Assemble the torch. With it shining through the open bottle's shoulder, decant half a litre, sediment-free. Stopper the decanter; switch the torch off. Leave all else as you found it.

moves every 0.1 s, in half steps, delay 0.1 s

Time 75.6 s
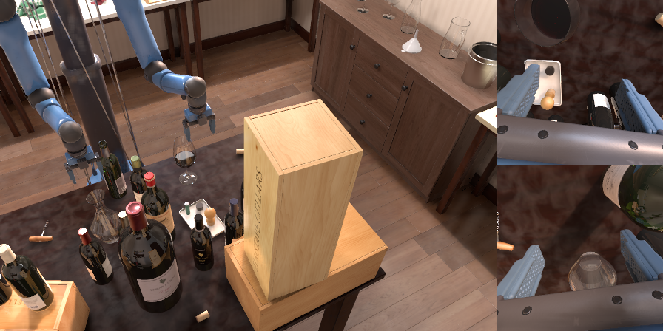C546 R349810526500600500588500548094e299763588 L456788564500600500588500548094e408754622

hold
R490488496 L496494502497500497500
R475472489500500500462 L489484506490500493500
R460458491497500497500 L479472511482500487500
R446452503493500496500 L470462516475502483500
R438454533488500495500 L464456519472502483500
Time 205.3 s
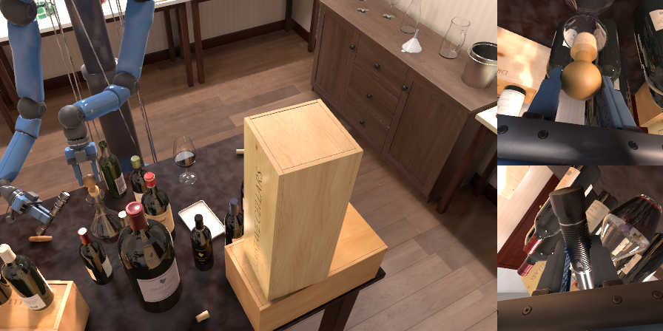C546 R325818481586528457509575566027e296761571 L369777489515589456595500532045e386745588

L500538500
L500532500
L501524501
L500518503
L499514501
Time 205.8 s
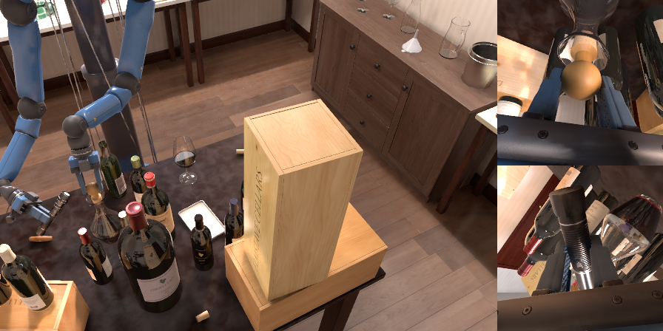C546 R325818481586528457509575566027e296761571 L369788489515589456595500532045e386747590

L499512501
L501514501
L501514501
L500512503
L500514503
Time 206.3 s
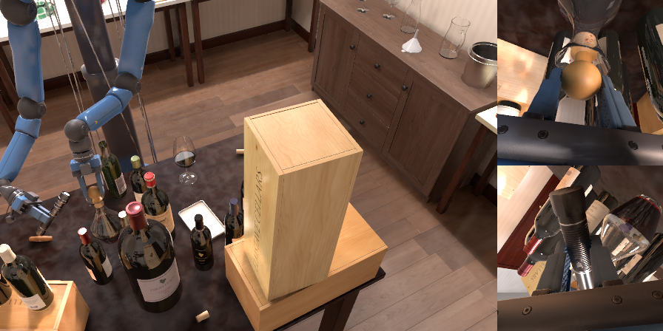C546 R325818481586528457509574566027e296761571 L369791489514589456595500532045e386747590

L500520503
L500526503
hold
hold
L501526501
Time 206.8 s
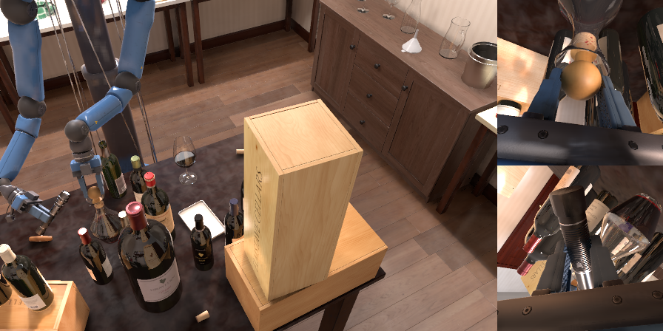C546 R325818481586528457509575566027e296760571 L369792489515588455595500532045e386747590

L503528503
L503530503
L503530503
hold
L503528503
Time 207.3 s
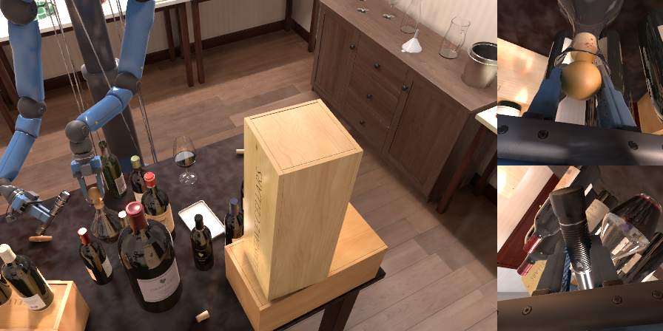C546 R325818481586528457509575566027e296760571 L369792489515588454595501532045e386747591

hold
hold
L501514501
L501502501506500500520
L501500501
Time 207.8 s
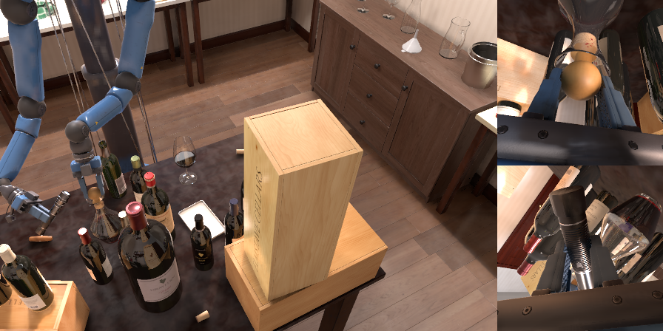C546 R325818481586528457509575566027e296761571 L369793489515588455595501532045e386747591

hold
L500498503
R500496503
R501494501505502497500
R503492503514504491500
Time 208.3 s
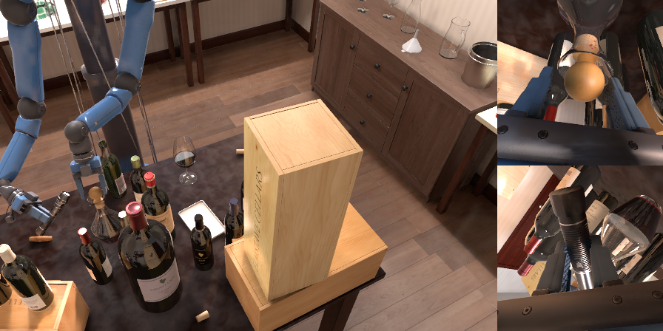C546 R325818481586528457510574566027e296761571 L369793489515589457595500532065e386747590

R503490503522506485500
R504486504526506480500
R506480505533508476500
R509476508540510474500 L499494501
R510472509541508472500 L498474509
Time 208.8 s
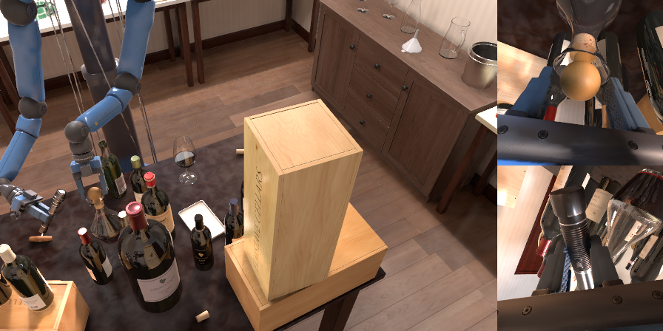C546 R326815481587524458524555580027e296761572 L369793489515589457595500532065e386747590

R513470509542508471500 L495452514
R513466509542506471500 L494434519
R515464511542506471500 L488424522499502501486
R518462510545504471500 L473430516493510505500
R519460512545502471500 L453446504486520506500
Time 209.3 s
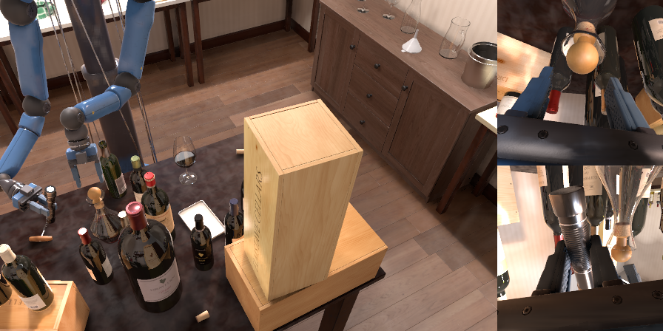C546 R329807484590517460539511591027e298762577 L367778493514589456595501531065e385747591

R518458513544502472500 L433460497479532508500
R518458513542500474500 L419470492474540511500
R518462513537498477500 L420488493474544511500
R516468512531498480500 L429506495476544508500
R512474508525500484500 L445516496479536508500
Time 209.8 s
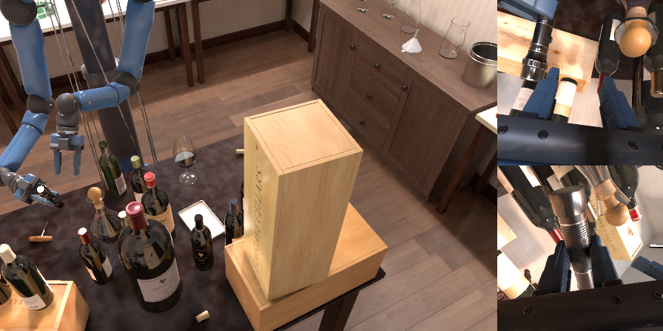C546 R334796487593510465537464586027e300764581 L349769492490578439599512499051e384751597

R509478505521500489500 L459520495483528507500
R510478507521498489500 L470522489488520505500
R509478508522498487500 L475524483492514503500
R507482507518498489500 L480530474496506502500
R506486505511498494500 L483536466
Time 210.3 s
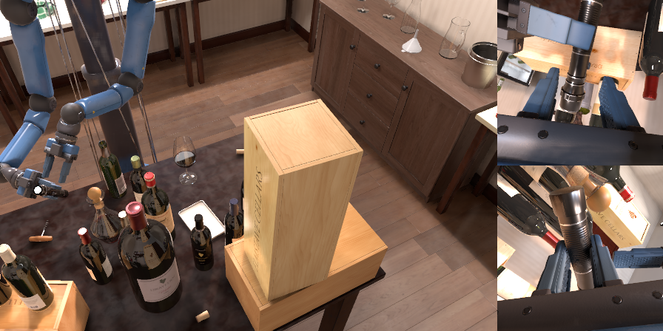C546 R337789489594507467530441575027e301764583 L337774489470568433595514473051e386753600

R503492503505498497500 L486534468
L487524475499500501460
L494512486500500500460
L500502497500500500460
hold
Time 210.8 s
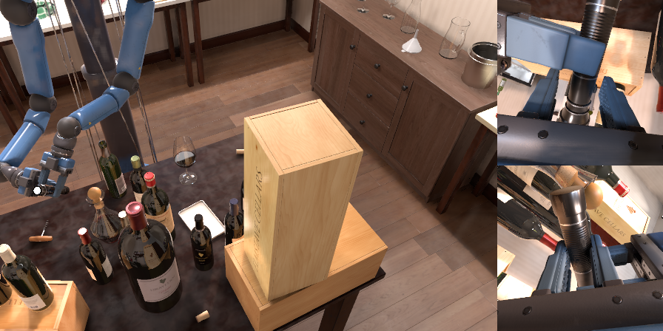C546 R338788490595506469527436572027e301764583 L334782482470568433595515472051e383749594

L500500503500500500460
L501500501500500500466
L499500501
hold
L499498501500500500521
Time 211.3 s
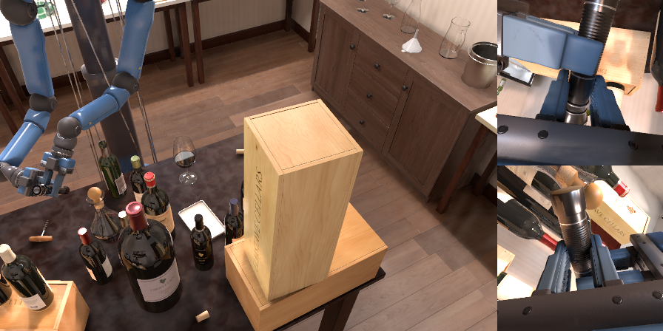C546 R338788490595506469527436572027e301764583 L334782482470568433595515472029e383749595

hold
hold
hold
hold
hold
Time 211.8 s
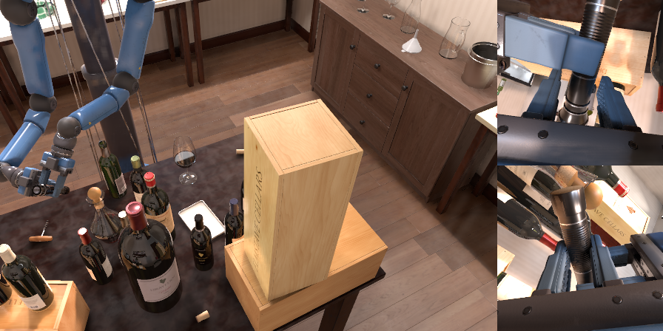C546 R338787490595506469527436572027e301764583 L334782482470568433595515472050e383749595

hold
hold
L507484517
R500502503501502501500 L514468532497500500500
R499512507507502504500 L523454540494502497500
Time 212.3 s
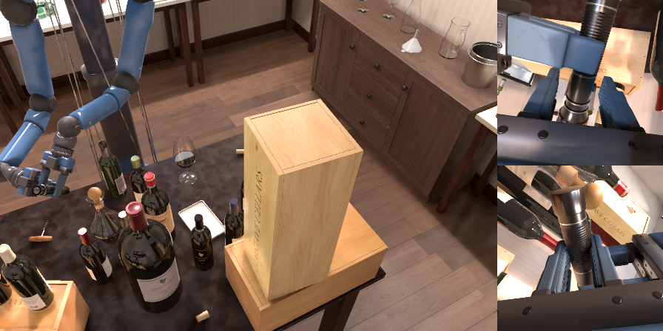C546 R338788490595506469527436572027e301764583 L334780483470568433595515472050e384750596

R499524516513500509500 L526444537493504496500
R497540521519502515500 L525446520493506496500
R494556527527504521500 L523454502494508492500
R491568535534506528500 L519464493495510490500
R487574539537506533500 L515470495497508492500
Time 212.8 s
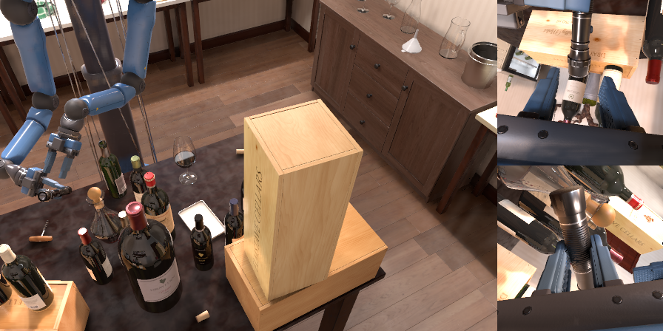C546 R337797494593522469537429560027e302765588 L341767490469565430594509467050e387754601

R484580545541510542500 L510484498497504495500
R480578546542512549500 L503494500499502499500
R478564539535514550500
R479552532528512549500
R483542525522510544500
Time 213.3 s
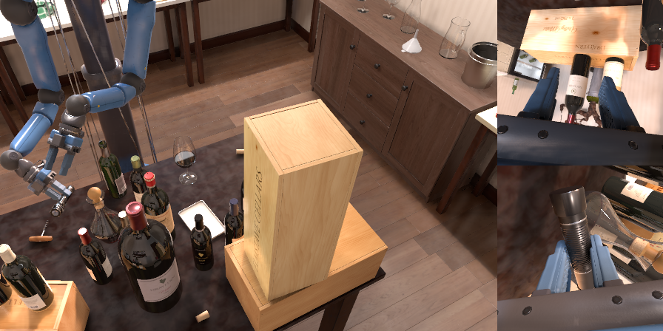C546 R332818505571567477570435528027e305766597 L343763489469564430593504463050e388753600

R488534519515508537500
R491526516510506531500
R492522515508504524500
R492520515507504522500
R492524517506504527500
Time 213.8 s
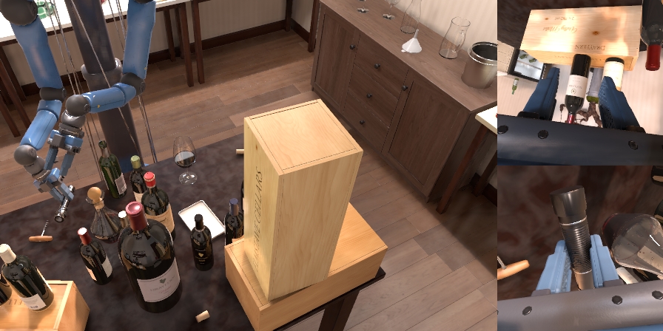C546 R329827511543589484590459514027e305766600 L343763489469565430593504463050e388753600

R493530520507504534500
R491536525508502539500
R491538522505502537500
R491538516502502531500
R495546509500500521500
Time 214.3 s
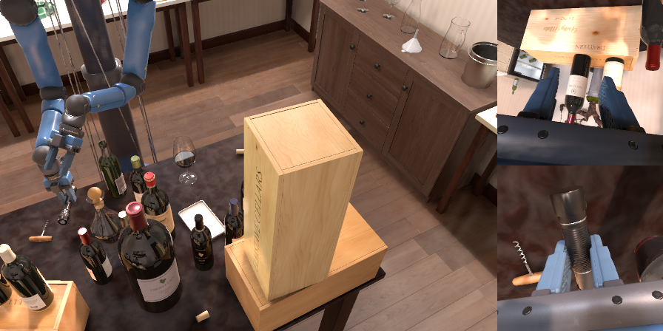C546 R326837516512599489599490510027e305766601 L343763489469565430593504463050e388753600

R497556503499500510500
R499556501
R500550503
R501534501500500500500
R500520500
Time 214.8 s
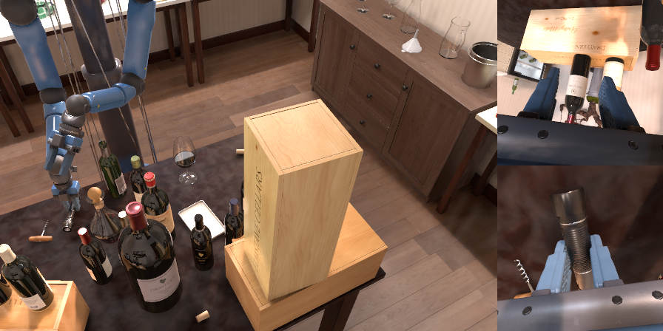C546 R326851518501599489600500509027e306766597 L343763489469565430593504463050e388753600

R500514500
R499514501
R499508501
hold
hold
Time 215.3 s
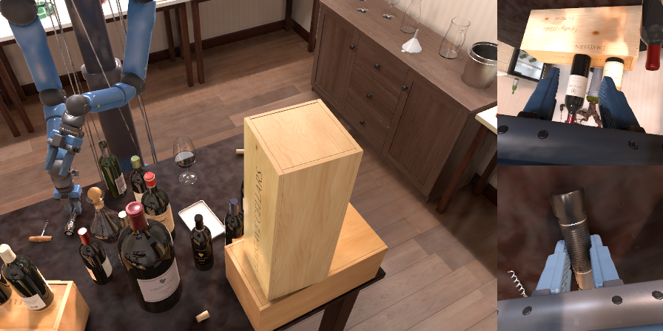C546 R325856518501599489600500509027e306766595 L343763489469565430593504463050e388753600

R500500500500500500525
hold
hold
hold
hold
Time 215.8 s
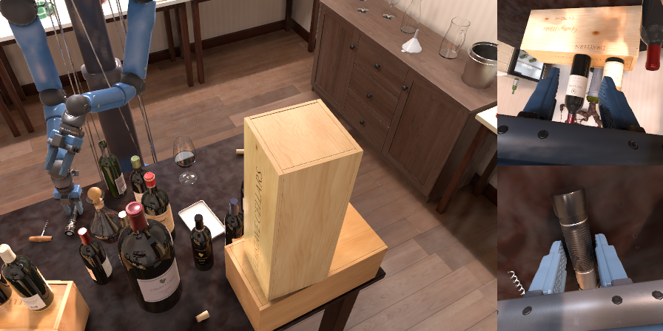C546 R325856518501599489600500509045e306766595 L343763489469565430593504463050e388753600

hold
R501486501
R501464501
R500442500
R500422500
